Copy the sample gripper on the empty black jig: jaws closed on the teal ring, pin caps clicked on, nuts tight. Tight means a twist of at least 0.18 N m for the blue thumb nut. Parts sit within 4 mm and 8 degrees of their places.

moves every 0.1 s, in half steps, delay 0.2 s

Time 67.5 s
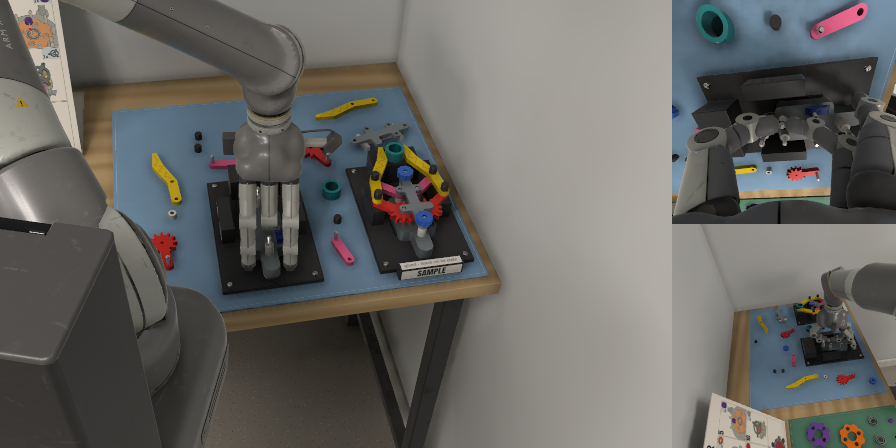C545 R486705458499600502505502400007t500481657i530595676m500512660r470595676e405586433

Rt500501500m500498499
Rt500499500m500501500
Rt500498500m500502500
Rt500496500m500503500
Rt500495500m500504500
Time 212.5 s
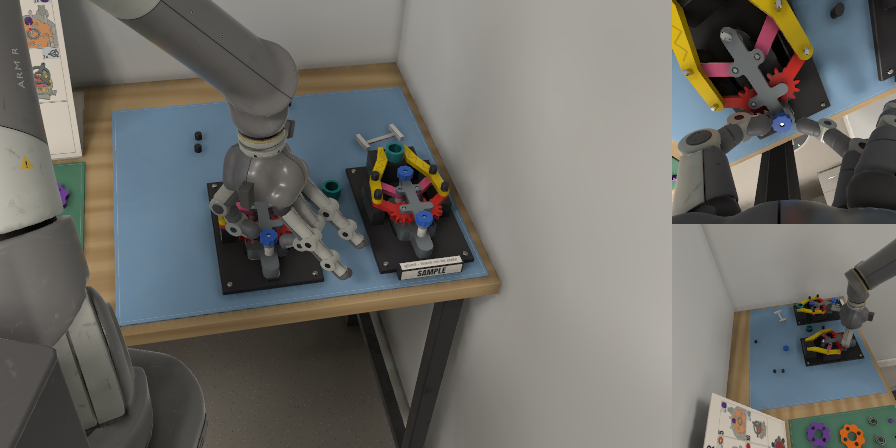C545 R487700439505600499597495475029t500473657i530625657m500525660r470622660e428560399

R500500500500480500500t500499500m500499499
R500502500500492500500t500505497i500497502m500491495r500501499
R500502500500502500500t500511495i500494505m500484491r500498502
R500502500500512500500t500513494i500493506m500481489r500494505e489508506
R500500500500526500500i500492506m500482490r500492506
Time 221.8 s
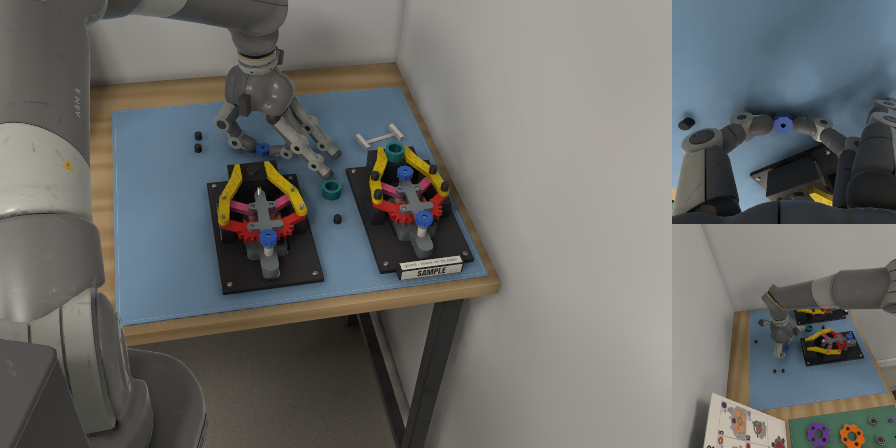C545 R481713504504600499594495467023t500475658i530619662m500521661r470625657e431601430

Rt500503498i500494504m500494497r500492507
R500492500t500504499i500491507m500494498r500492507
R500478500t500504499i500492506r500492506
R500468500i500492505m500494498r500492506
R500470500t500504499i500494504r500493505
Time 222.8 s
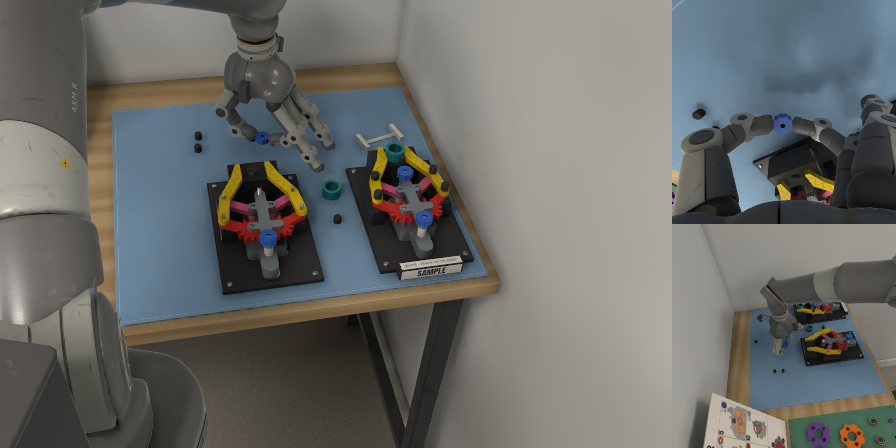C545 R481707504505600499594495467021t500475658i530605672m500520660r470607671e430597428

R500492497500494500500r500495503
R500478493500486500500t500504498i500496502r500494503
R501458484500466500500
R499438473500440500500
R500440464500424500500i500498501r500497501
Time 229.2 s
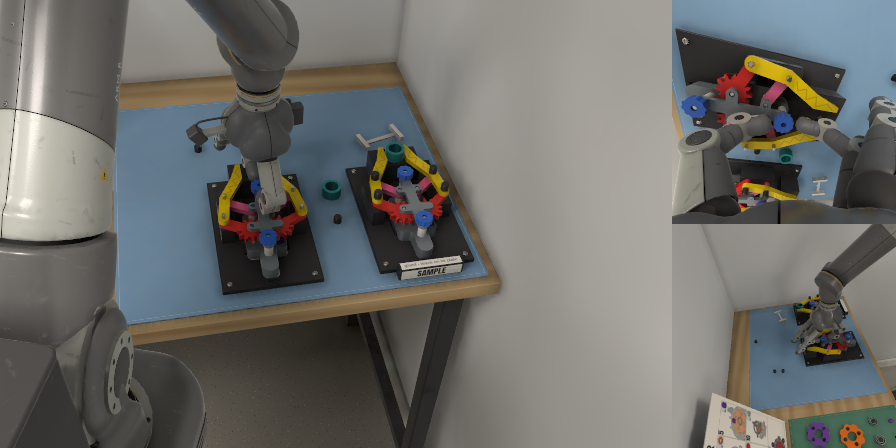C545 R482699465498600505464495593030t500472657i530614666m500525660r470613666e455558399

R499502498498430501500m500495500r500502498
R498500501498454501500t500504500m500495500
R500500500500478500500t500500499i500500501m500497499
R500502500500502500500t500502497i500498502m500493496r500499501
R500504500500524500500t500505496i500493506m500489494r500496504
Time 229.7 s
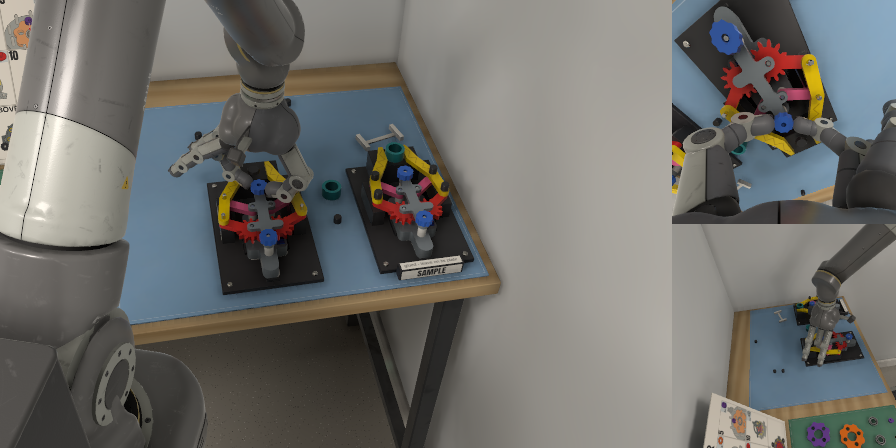C545 R481698465495600502406495533022t500476659i530624657m500521661r470623659e463559398

R501502502500554500500t500506497i500490508r500492506
R503500500500580500500t500507498i500492506m500489496r500491507
R500500500500596500500i500495503r500492506
R500500500500604500500i500498501r500492505
R501500502500608500500m500489495
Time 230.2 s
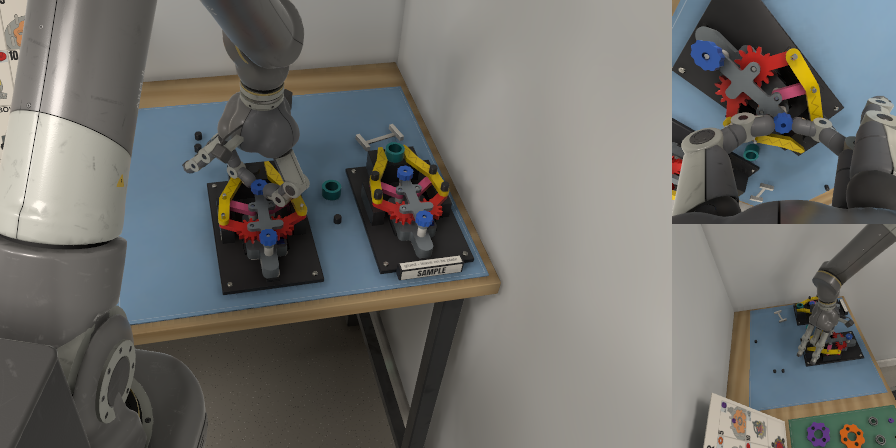C545 R481699465496600503418495557020t500477657i530612667m500519659r470616665e460559399

R503500500500608500500i500503498r500495503e446506512
R503500500499608498500r500494504
R500502500499606498500
R500502500500594500500
R502500499500580500500t500505498i500503498m500492496r500499500
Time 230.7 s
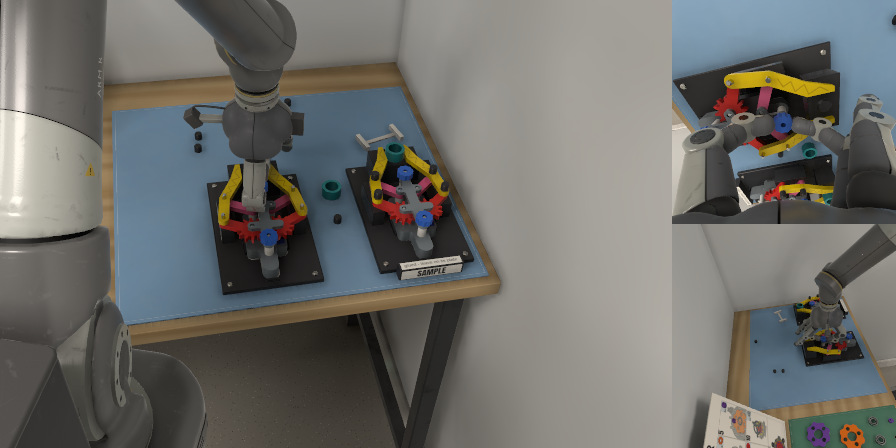C545 R482699465500600505506495600019t500477657i530603673m500519660r470606671e446560402

R503500500500554500500t500502499i500501499m500497499r500502499
R501500502500526500500t500499500i500501500m500501500
R500500500500494500500t500498500m500502500
R500500500500468500500t500497500i500502499m500503500
R500498500500438500500t500496500m500504500
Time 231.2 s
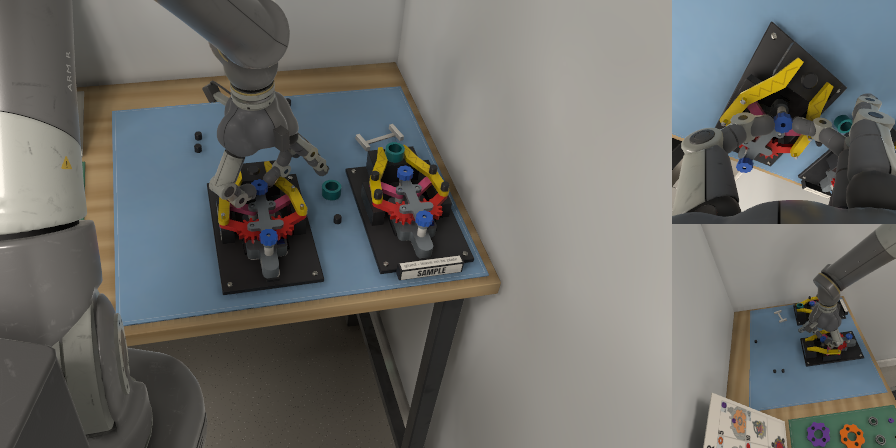C545 R482699465503600504572495569021t500476658i530602674m500520660r470603673e438562404

R500498500500412500500i500502499m500504500r500502498
R500500500500398500500i500503498r500504498
R500500500500396500500t500500501i500510493r500511493
R500500500500396500500i500507495r500513491e543494490
R500500500500394500500t500501500i500513490
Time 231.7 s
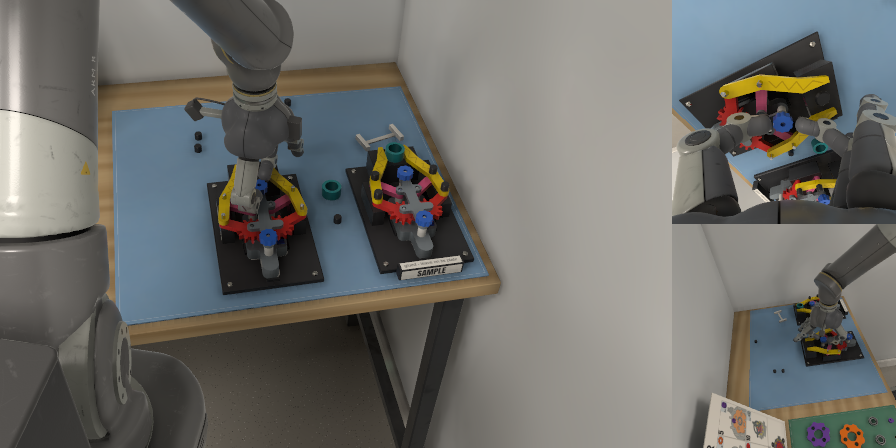C545 R482699465501600505515495599030t500472657i530606672m500525660r470605672e447559401

R497500500501394502500i500509493r500508494
R500498500501396502500t500505500i500513489m500496500r500509492
R502498499500412500500m500495500
R499500498498430501500m500495500
R499502498498454501500t500503500m500495500
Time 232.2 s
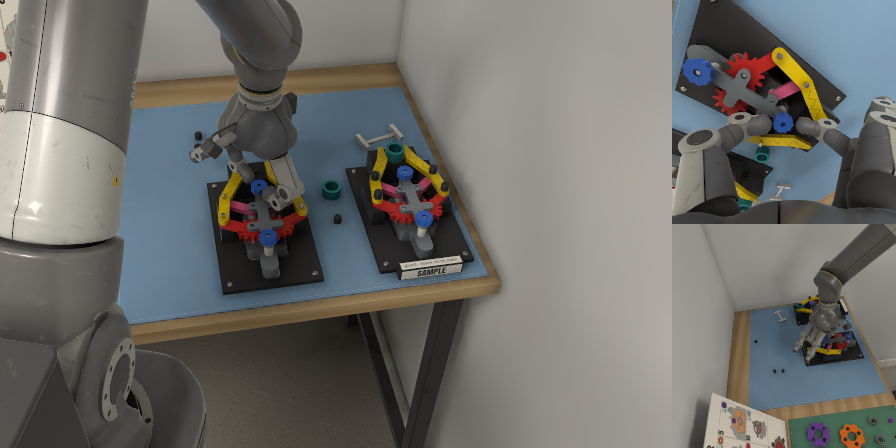C545 R482699465496600504423495564029t500473658i530616664m500525660r470620661e460558398

R500500500500476500500t500499499m500498499r500503497
R500500500500490500500t500502498i500502498m500494497r500501499
Rt500505497i500498502m500490495r500497503
Rt500506497i500494504m500490495r500494505
Rt500507497i500493505m500489495r500492506
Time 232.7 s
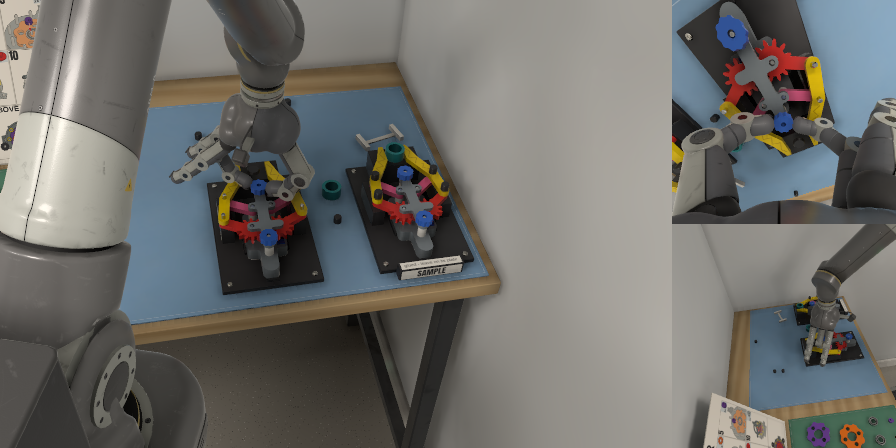C545 R481698465495600501404495529022t500475658i530620661m500521660r470620661e464559398

Ri500493505r500492506
R500500500500508500500i500492505r500494504
R500502500500520500500i500492505r500495503
R500502500500546500500i500493504r500496503e478498504
R500502500500572500500i500493504r500495503
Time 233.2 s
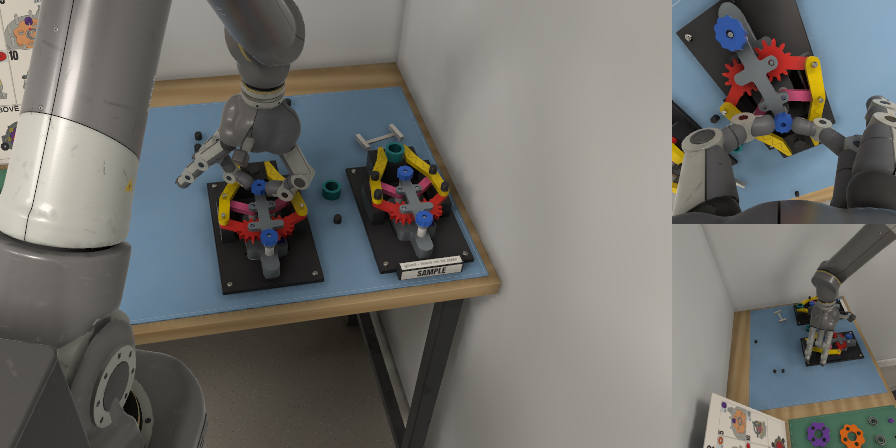C545 R481699465495600501405495532019t500477657i530610669m500519659r470611668e464559398

R501502502500592500500
R501500502500602500500i500495503r500499500
R500500500500606500500t500506498i500496502r500498501
R501502502499608498500r500497502
R501500502499608498500
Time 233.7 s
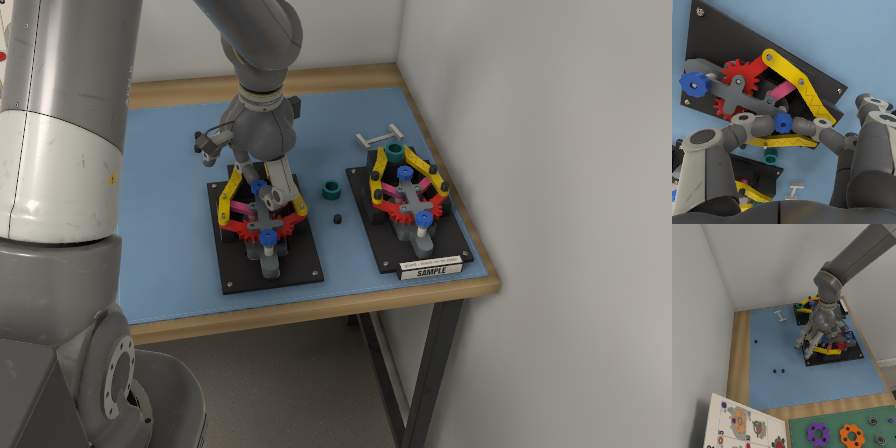C545 R482699465497600505450495586019t500477657i530600674m500519659r470604672e456558399

R503500500500608500500e443510514
R503502500500598500500i500499500r500500499
R500502500500586500500t500506498m500490496r500501499
R502502499500562500500t500503499m500496498r500501500
R502500499500534500500t500499500i500501500m500501500
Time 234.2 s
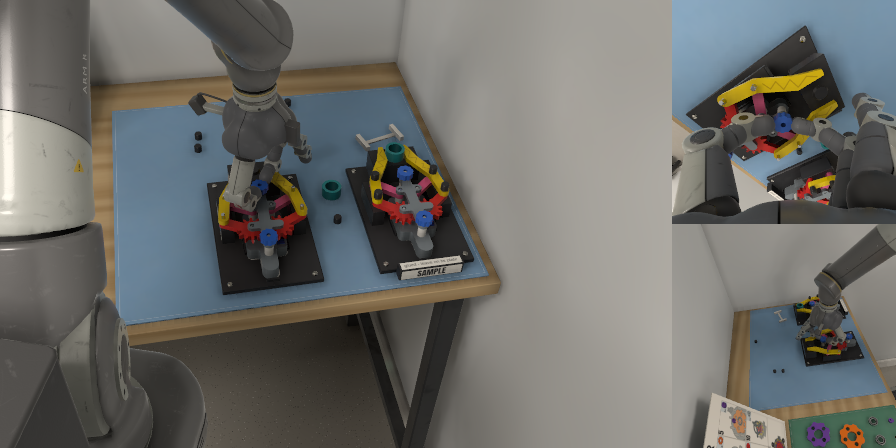C545 R482699465502600504547495588019t500477657i530597676m500519659r470601674e442561403

R501500502499504498500t500498500m500502500
R501500502499478498500t500497500m500503500r500498501
R500500500500446500500t500497500m500503500r500500499
R500500500501416502500t500497500r500500499
R500498500501402502500r500501500
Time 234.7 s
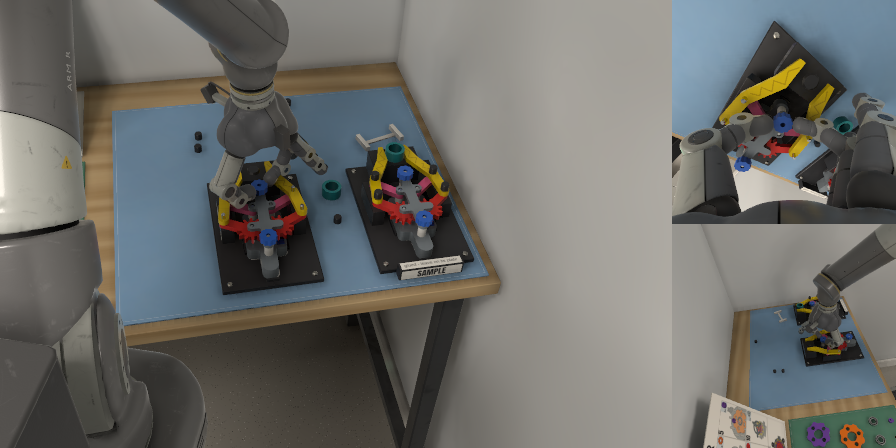C545 R482699465504600503566495575024t500474657i530597676m500521659r470602674e438562404

R499498498500396500500t500499500i500510494m500502500r500509495
R497500500500394500500i500516491r500514490
R500500500500394500500i500516490r500514489
R500500500500394500500t500500501i500514490r500513490e540500492
R500498500500396500500t500502501i500512490m500499501r500511491
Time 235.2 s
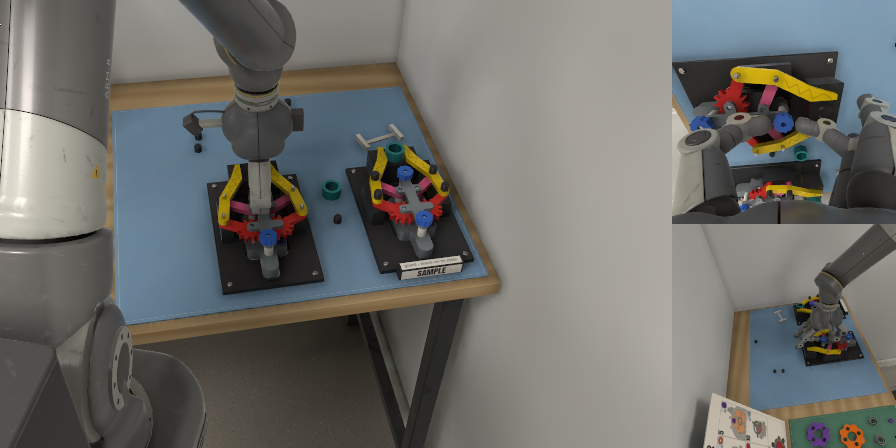C545 R482699465499600505480495598030t500472657i530606671m500525660r470609670e452558400

R497500500500406500500t500506501m500496501
R500500500498424501500m500495500r500503497
R502500499498448501500m500495500
R500500500500470500500t500498500m500495500
R500502500500494500500t500500498m500496498r500499501
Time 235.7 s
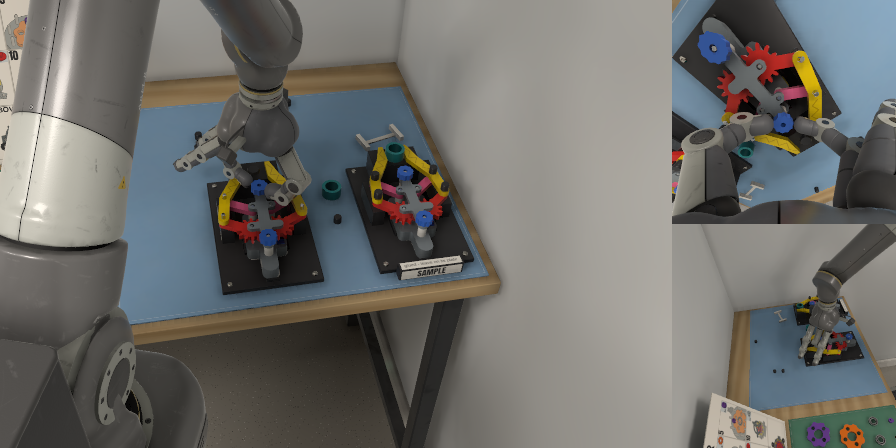C545 R481699465496600502410495543023t500476658i530623658m500522660r470624657e462559398

R500502500500516500500t500503497i500497503m500492496r500494505
R500502500500546500500t500507496i500492506m500489494r500493506
R500502500500574500500i500491508m500490495r500492506
R501500502500592500500t500507498i500492506m500490496r500492506
R503500500500602500500i500492506r500492506e455498507
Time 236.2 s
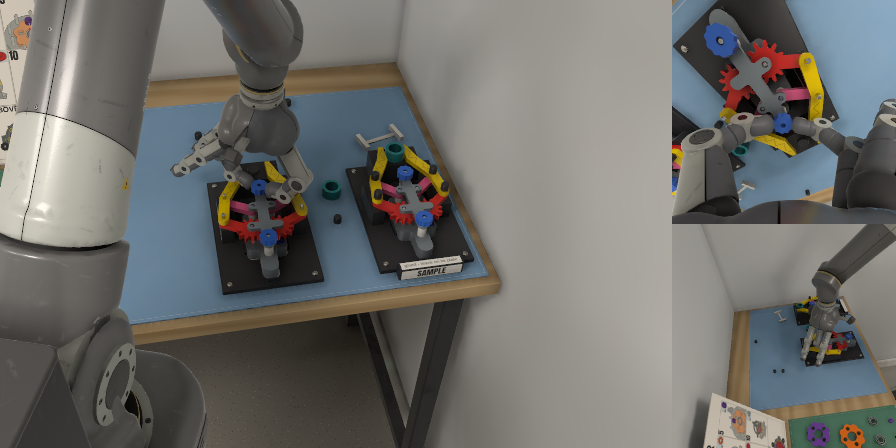C545 R481699465496600502411495546020t500476657i530621661m500519659r470620661e462559398

R502500499500606500500i500492505r500492505
R500500500500608500500i500492505m500489495r500492505
R503500500500608500500i500492505r500492505
R503500500500606500500i500492505r500492505
R500500500500598500500r500492504
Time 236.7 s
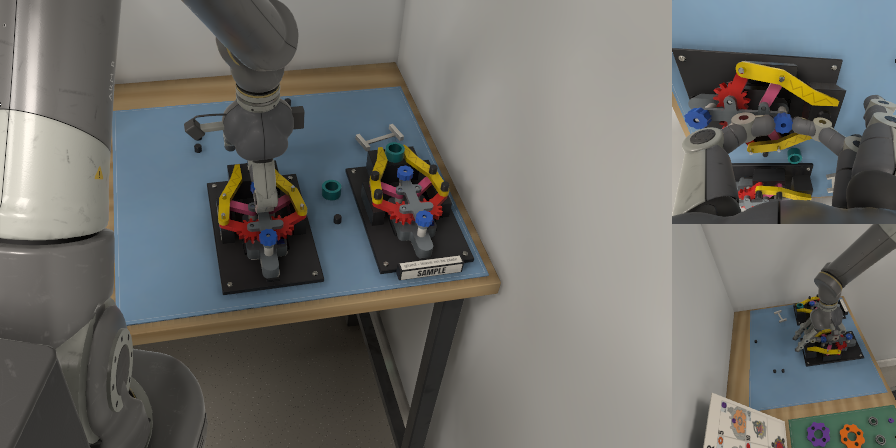C545 R482699465499600505489495599019t500477657i530608670m500519660r470608669e451559401

R500500500499588498500m500490496r500494503e448514515
R502500499499562498500t500503499i500501499m500495498r500499500
R500500500502534499500t500499500i500503498m500501500r500505498
R503500500502504499500t500498500m500502500
R501498502500478500500t500497500m500503500
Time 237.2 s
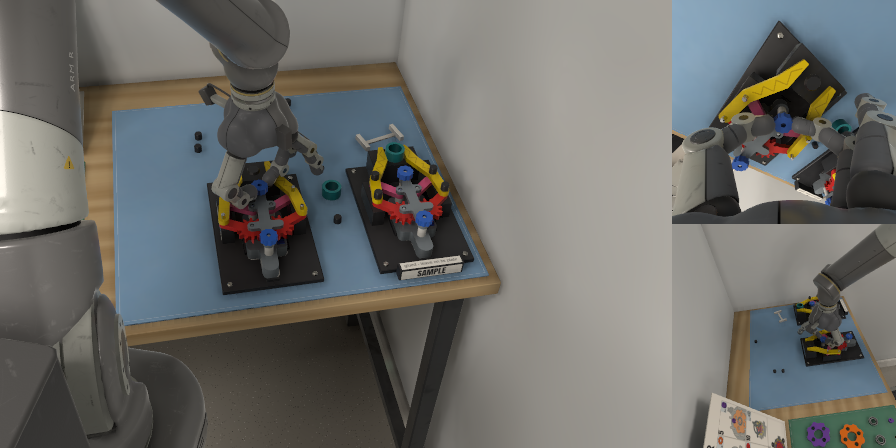C545 R482699465503600503568495573019t500477657i530600674m500519660r470598675e438562404

R500500500500446500500t500496500m500504500
R500500500500418500500
R500498500500402500500
R497500500498396501500t500499500i500509494r500508494
R499500498498394501500t500501500i500515490m500501500r500513491
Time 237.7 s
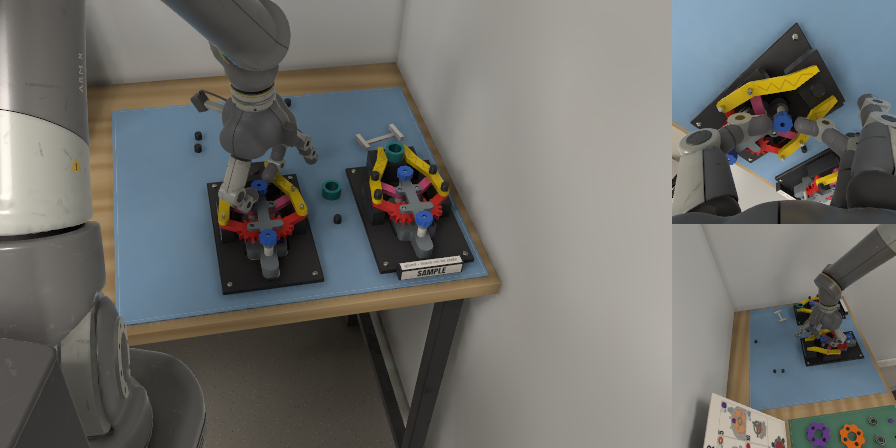C545 R482699465503600505540494591028t500472657i530603673m500524660r470604672e443560402

R500500500500394500500i500516489r500515489e544496491
R500498500501394502500t500500501i500512491r500512491
R500500500501394502500t500502501i500509493m500498500r500510492
R500500500500406500500t500505500m500495500r500506495
R499500498500424500500m500495500
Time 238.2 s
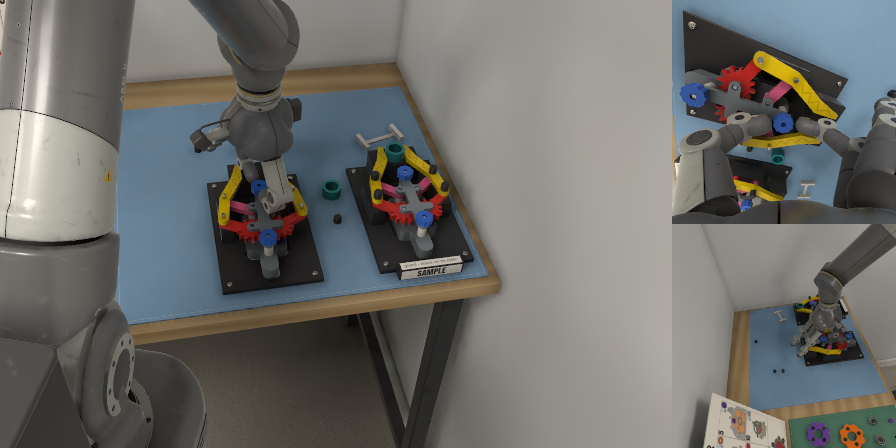C545 R481699465497600504443495582030t500472658i530619661m500525660r470619662e457558399

R499500498500448500500t500504500m500495500
R500500500500470500500t500499500m500499500
R498500501498486501500t500501498i500498502m500495497r500498502
R500500500t500504497i500494505m500491495r500494505
R500500500500500500500t500506496i500493506m500489494r500493506
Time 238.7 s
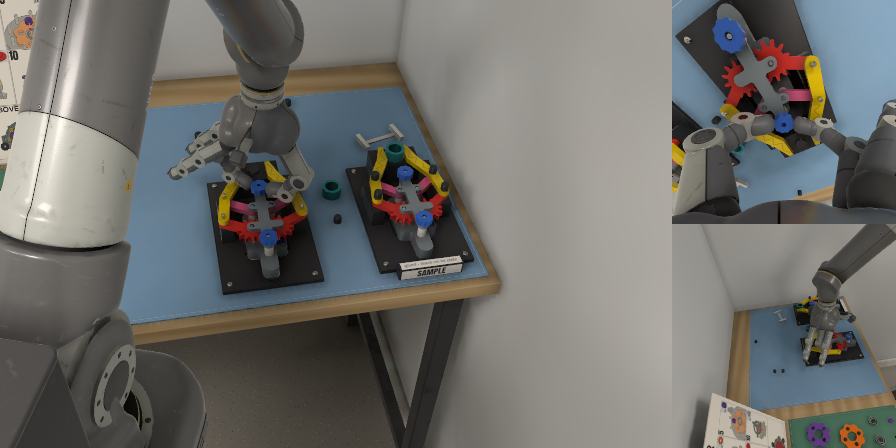C545 R481699465495600502405495531022t500476658i530625657m500521661r470624657e464559398

Rt500506497i500492506r500492506
Rt500507498i500492506m500489496r500492506
R503500500500506500500i500492506r500492506
R503502500500516500500i500492505r500492505
R500502500500536500500i500492505m500489495r500492505e481500505
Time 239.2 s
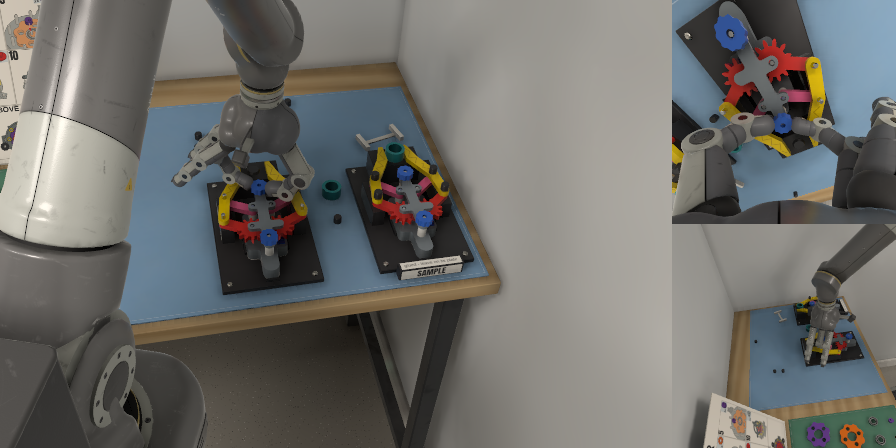C545 R481699465495600501404495529020t500476657i530615665m500519659r470615664e464559398

R500502500500566500500i500492505r500492505
R501502502500588500500i500492505r500492505
R501500502500600500500i500493504r500492504
R501500502500606500500i500496502r500493503
R500502500500606500500
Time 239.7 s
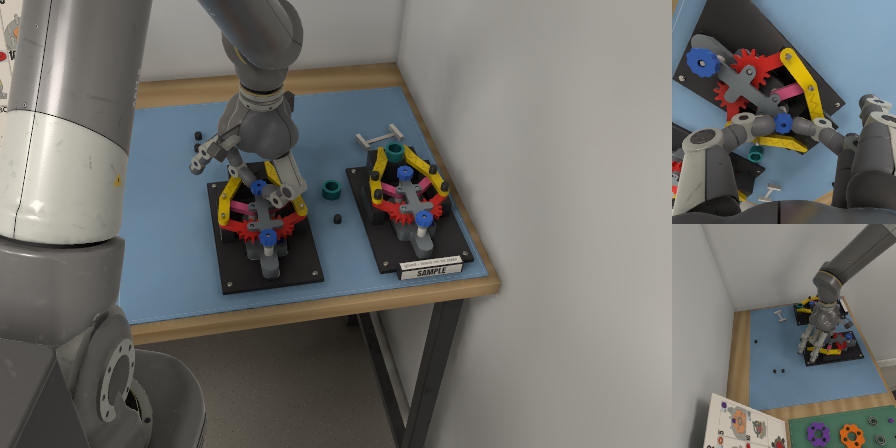C545 R481699465496600504429495570019t500477657i530603673m500519660r470603672e459559399

R503502500500606500500i500498500r500497502
R503500500500608500500e443510514
R502500499499602498500i500497501r500498501
R500502500499590498500
R500502500500572500500t500503498m500494497
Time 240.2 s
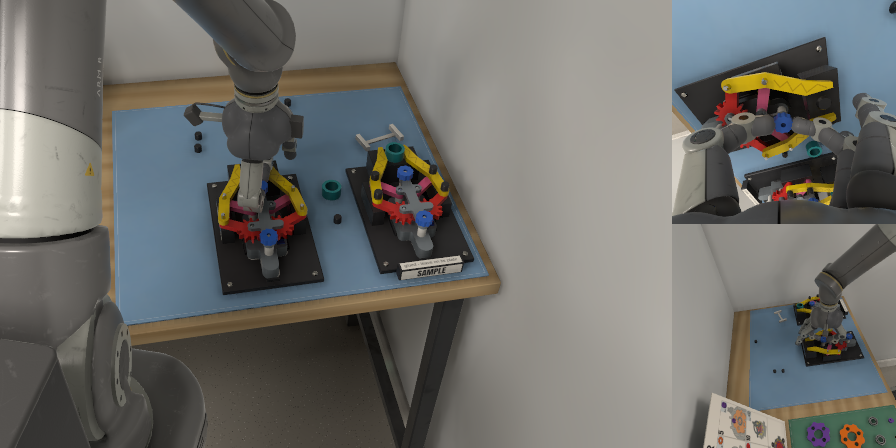C545 R482699465501600505525495597019t500477657i530597675m500519660r470596676e446560402

R503500500500542500500t500501500i500501500m500499500r500501500
R503500500500512500500t500499500m500501500
R500500500500486500500t500498500i500501499m500503500
R500500500500456500500t500496500m500504500
R500500500500426500500
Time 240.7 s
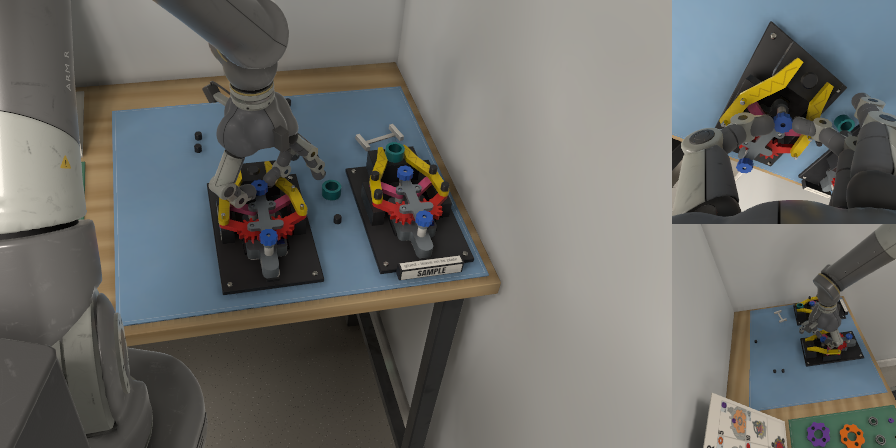C545 R482699465504600503571495570021t500476658i530597676m500520660r470595676e438562404

R500498500500406500500t500497500
R500498500500396500500t500499500i500507497m500502500r500507496
R500500500501394502500i500514492r500516491
R500500500498394501500i500516490r500517490
R499500498500394500500i500516490r500516489e540498492
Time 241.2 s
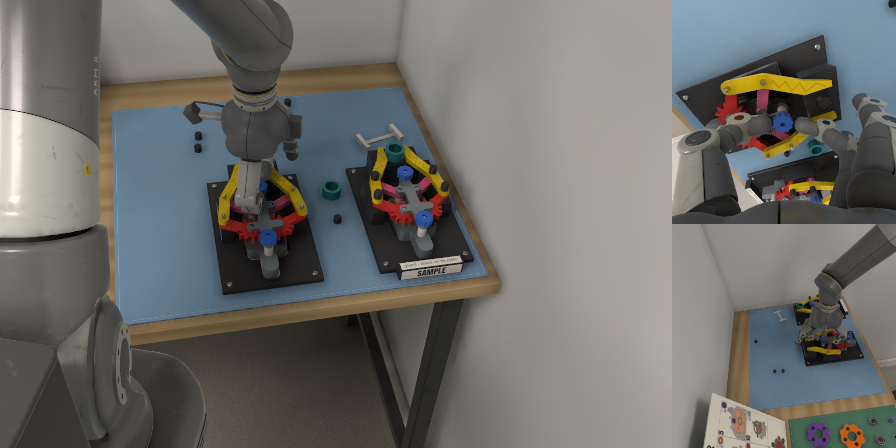C545 R482699465501600505507495600029t500472657i530598674m500524660r470597676e448559401

R497500500501394502500i500511492r500514489
R499500498500402500500t500506501i500511492m500495500r500512491
R502498499500418500500t500505501
R500500500498440501500t500505500m500495500
R500500500500464500500t500504500m500499500
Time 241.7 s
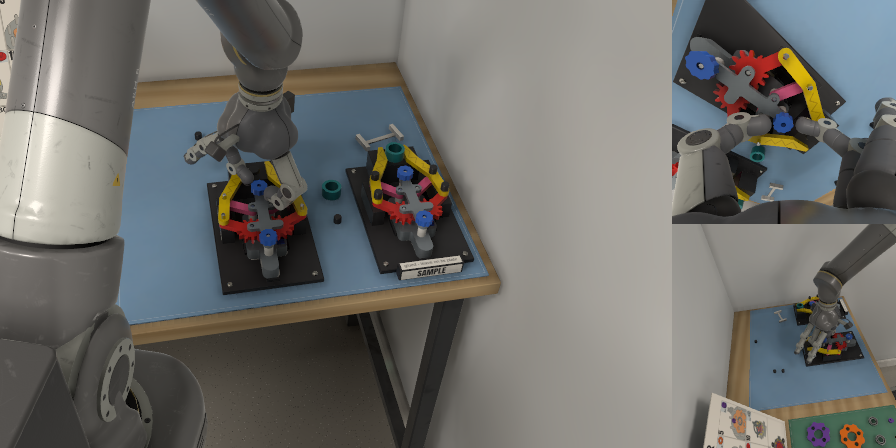C545 R482699465496600503419495559028t500473658i530620661m500524660r470621660e460558399

Rt500500499i500499501m500496498r500499501
R498502501500510500500t500502498i500494505m500492496r500495504
R498504501498536501500t500505496i500493506m500488494r500493506
R501502502500566500500i500492506r500493506
R503500500500588500500t500507497i500492506m500489496r500492506
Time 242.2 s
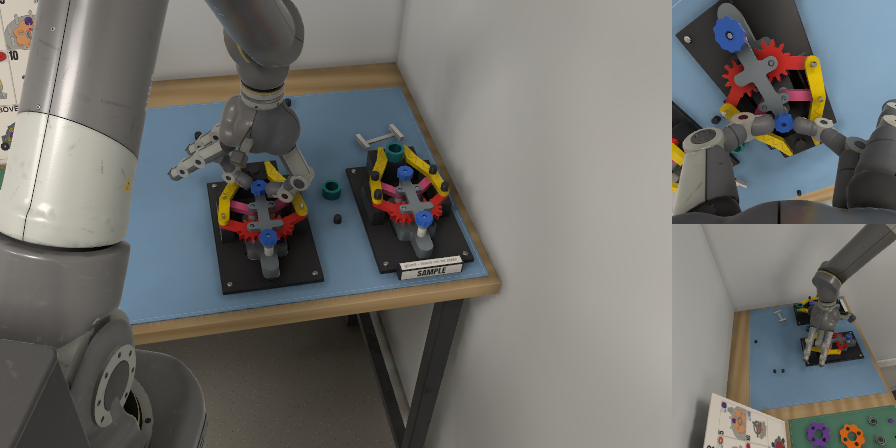C545 R482699465495600502405495532022t500476658i530624658m500521660r470624657e463559398

R500500500500600500500t500506498i500492506r500492506
R500500500500606500500i500492505r500492506e450500508
R503500500500608500500i500492505r500492505
R503500500500608500500i500492505r500493505
R503500500500606500500i500492505
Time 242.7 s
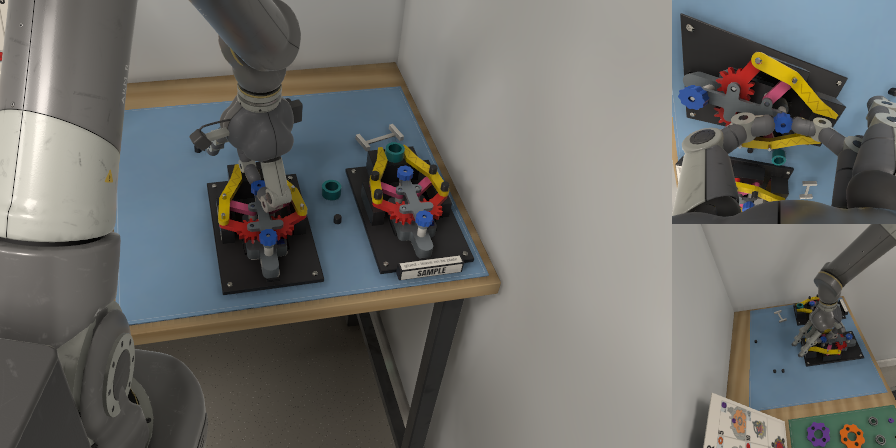C545 R482699465498600505463495593019t500477657i530610668m500519659r470612668e454559400

R502502499499602498500i500492504r500496502
R500502500499592498500r500502499
R500500500500570500500t500503499i500499500m500494498r500503498
R502500499500542500500t500501500i500504498m500499500r500502499e473510508
R502500499500512500500t500499500m500501500
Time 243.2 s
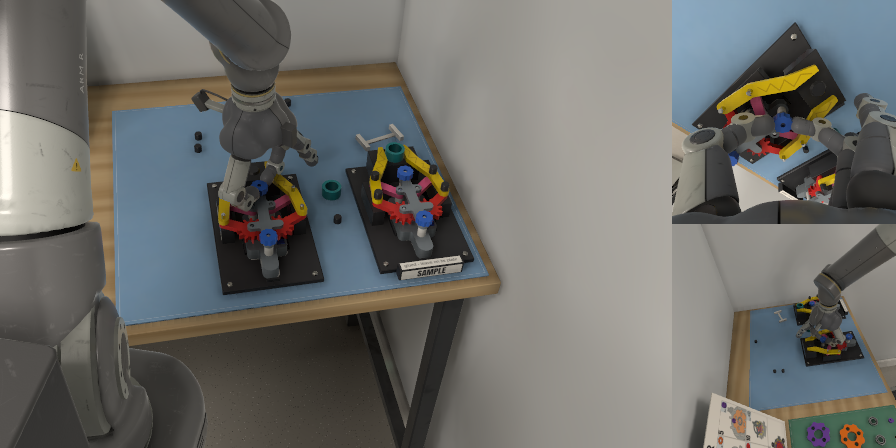C545 R482699465503600504558495582019t500477657i530598675m500519660r470604673e441561403

R500500500500484500500t500497500i500503499m500503500
R500500500500456500500t500496500m500503500
R500500500500426500500t500496500m500503500
R500498500500406500500
R500498500500398500500t500499500i500510494m500503500r500508494
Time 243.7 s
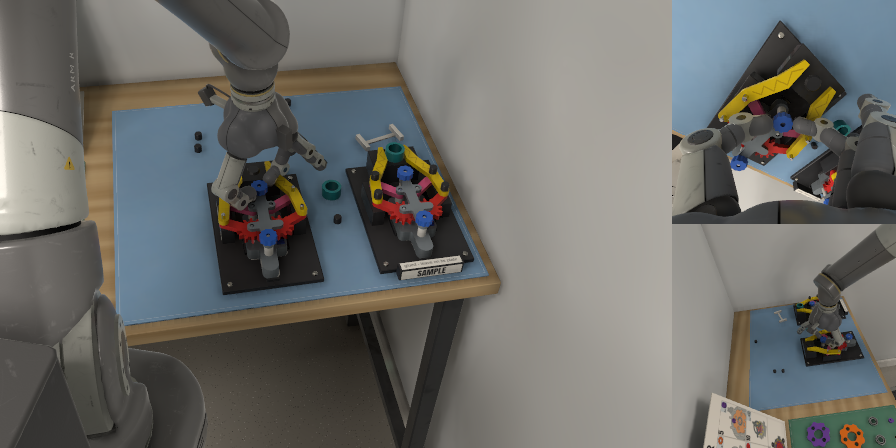C545 R482699465503600504560495580025t500474658i530603673m500522660r470606671e440561403

R498500501500394500500i500515490r500509494
R498500501500394500500t500501500i500514490r500509493
R500500500501394502500i500511491r500511492
R500498500500394503500i500508493r500510492e541500494
R500498500500402500500t500505500i500507494m500495500r500508493
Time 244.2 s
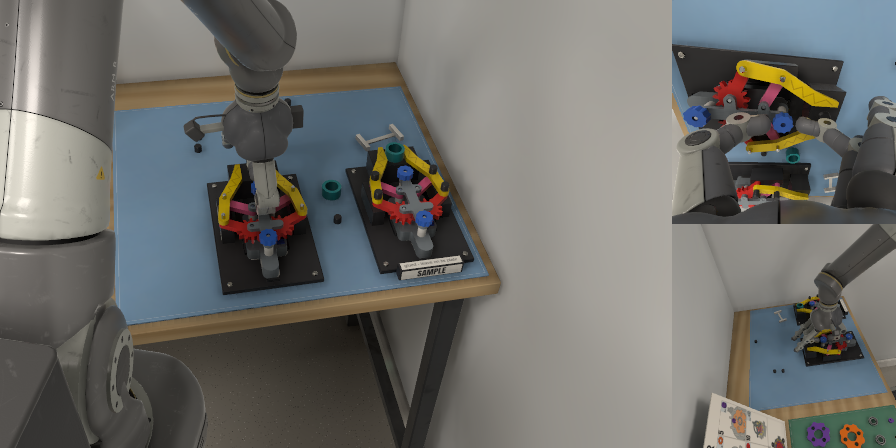C545 R482699465499600505466495594031t500472658i530615665m500525660r470614666e454559400

R499500498500418500500
R500500497500440500500m500495500
R502500499500464500500t500498500m500495500
R498500501500482500500t500499500m500497499
Rt500502498i500495504m500494496r500496504
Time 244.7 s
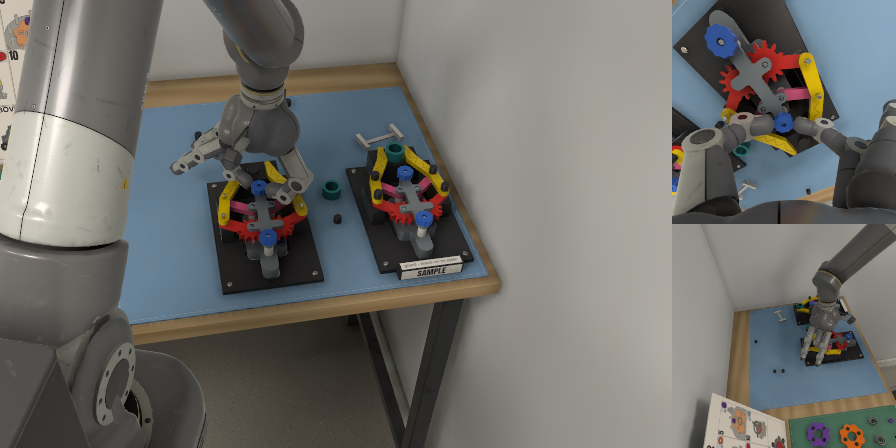C545 R482699465495600502407495537023t500476658i530625657m500522661r470624657e463559398

Rt500506497i500493506m500491494r500493506
Rt500507497i500493506m500490495r500493506
R500500500t500507498i500492506m500490496r500492506
Ri500492506r500492506
R500500500500502500500t500507498i500492506m500489496r500492506
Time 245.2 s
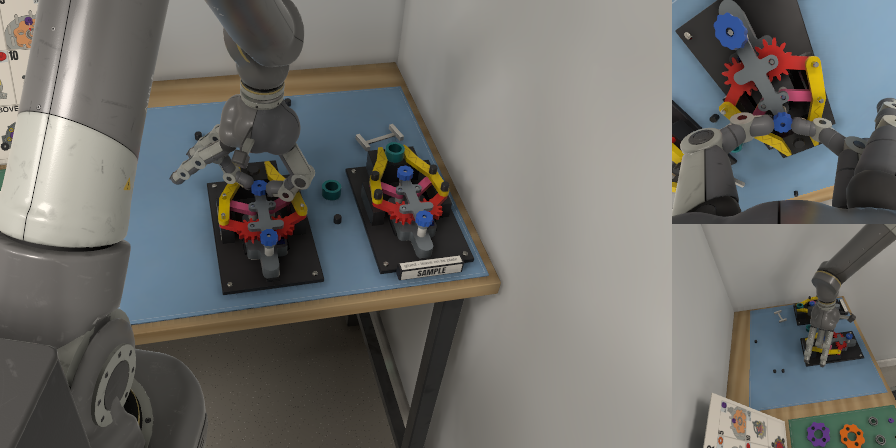C545 R481699465495600502405495529020t500476657i530619662m500519659r470619662e464559398

R500502500500512500500i500492505r500492505
R500502500500528500500i500492505m500489495r500492505
R500502500500556500500t500506497i500492505r500492505
R500502500500582500500i500492505r500492504
R500502500500596500500
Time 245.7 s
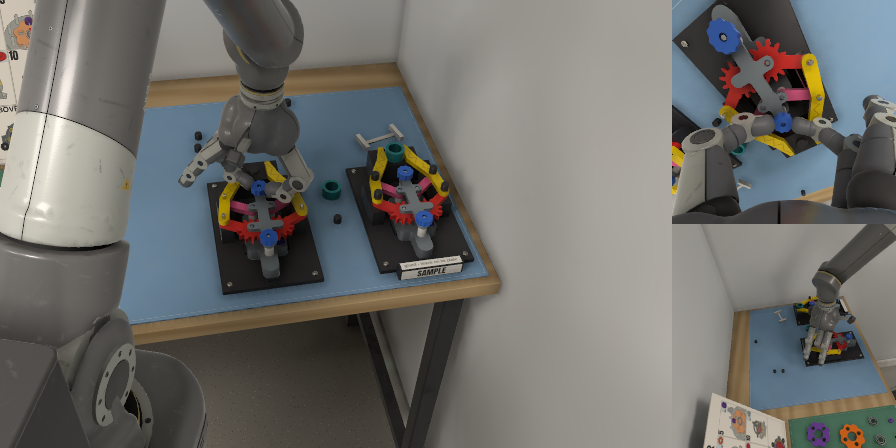C545 R481699465495600502408495540019t500477657i530607670m500519660r470607670e463559398

R500502500500604500500
R501502502500608500500r500496502
R501502502500608500500e447506513
R502502499500608500500
R500502500500604500500
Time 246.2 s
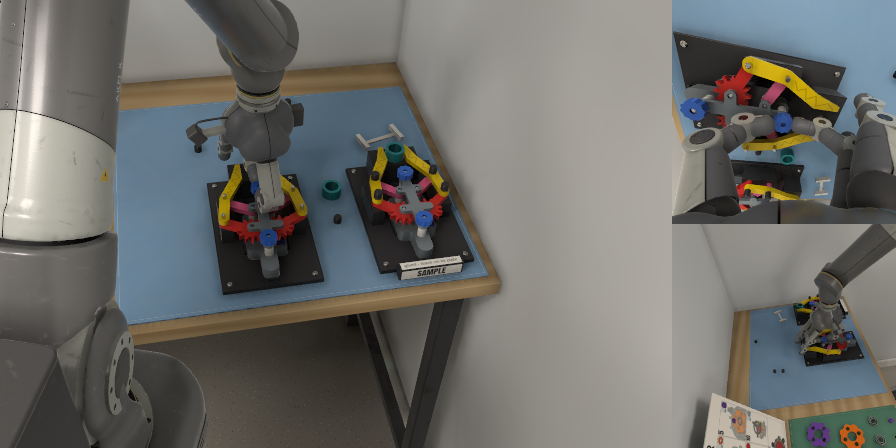C545 R482699465499600505477495597019t500477657i530599675m500519659r470598675e453559400

R502502499500594500500
R500500500500578500500t500504498m500492497r500499500
R501500502500552500500t500501499m500498499r500499500
R501500502499522498500t500499500m500501500r500501500
R500500500500492500500t500498500m500502500r500501500
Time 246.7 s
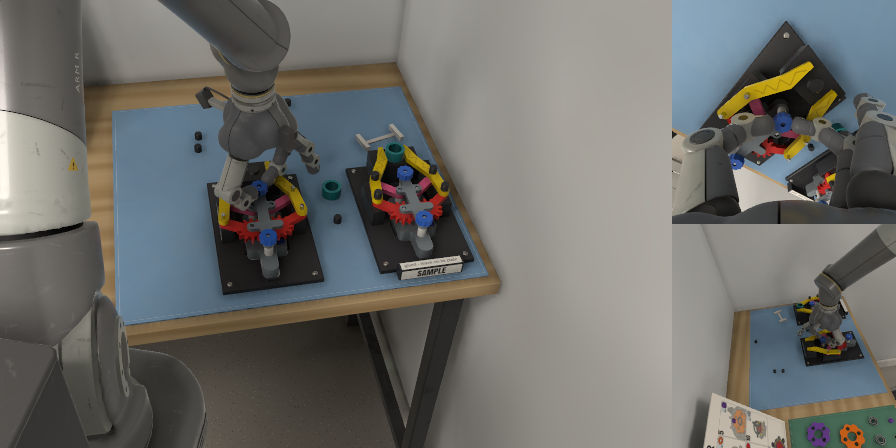C545 R482699465503600504564495576019t500477657i530599675m500519660r470595676e440561403

R500500500500466500500t500497500m500503500
R500500500500434500500t500497500m500503500
R500500500500410500500t500497500m500503500e540490489
R500498500500398500500t500499500i500506497m500503500r500507496
R500498500500394500500i500514491r500516491
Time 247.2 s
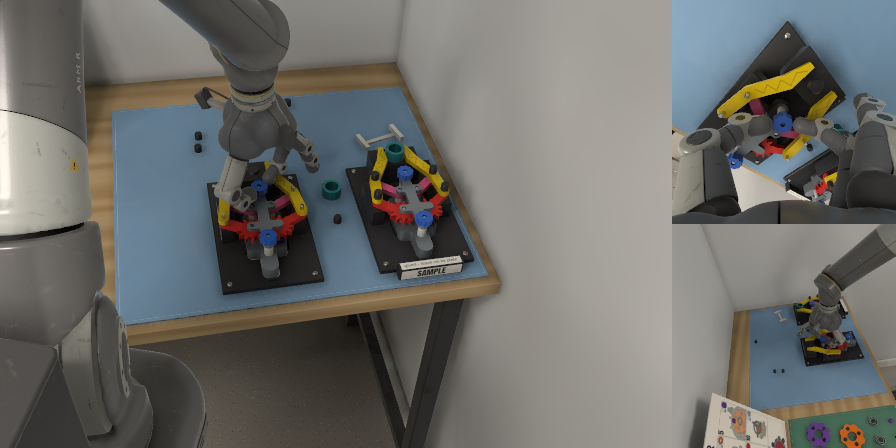C545 R482699465503600505550494586026t500473657i530599675m500522660r470596676e442560403

R500500500500394500500t500500501i500514491r500517490
R500500500500394500500i500513491r500516489
R500498500500396500500i500513490r500514489
R499498498498400501500t500506500i500511491m500495500r500512491
R499500498498414501500
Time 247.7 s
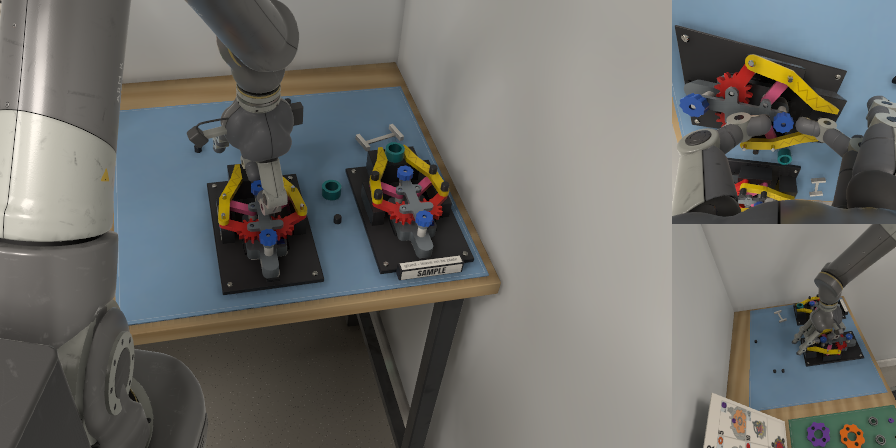C545 R482699465498600505462495592030t500472657i530612667m500525660r470611668e456558399

R500502500500432500500m500495500
R500500500500456500500t500499500m500495500
R500500500500480500500t500500499i500499500m500497498r500499501
R500502500500504500500t500503498i500494505m500493496r500495505e492502503
R500504500500526500500t500506497i500493506m500490495r500493506e486500505
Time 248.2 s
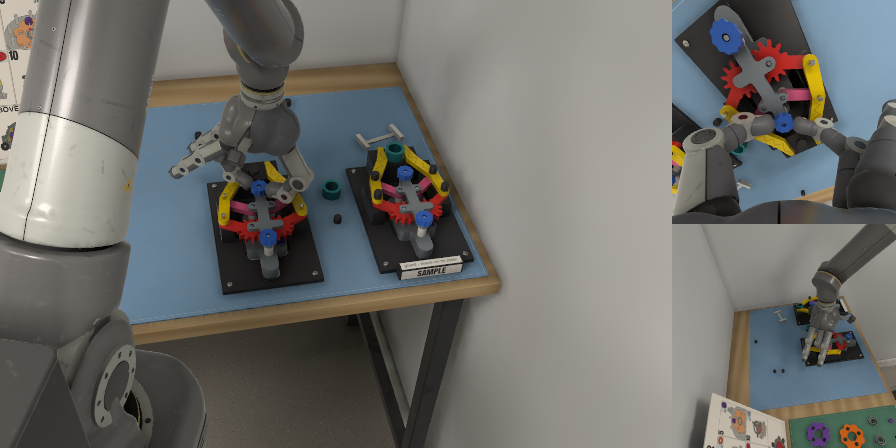C545 R481699465495600502406495533022t500476658i530624657m500521660r470625657e464559398

R500502500500556500500i500492506r500492507
R503500500500582500500t500507498i500492506m500490496r500491507
R503500500500598500500i500492506r500493505
R500500500500606500500i500492505r500494504
R500502500500608500500i500492505r500495503e449504509
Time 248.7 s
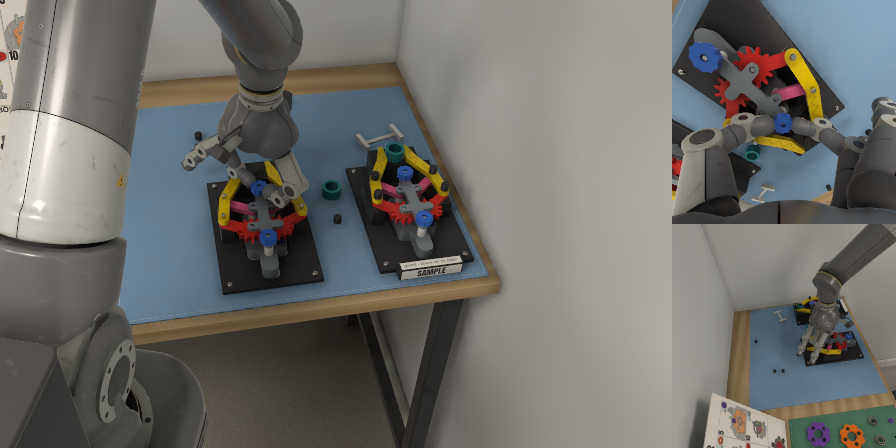C545 R481699465496600503419495558019t500476657i530616664m500519659r470616665e460559399

R501502502500608500500i500492505m500489495r500495503
R503500500500606500500i500492505r500494503
R503502500500604500500i500492504r500494503
R502502499500594500500r500494503
R500500500499578498500t500504498i500498501m500492497r500497502
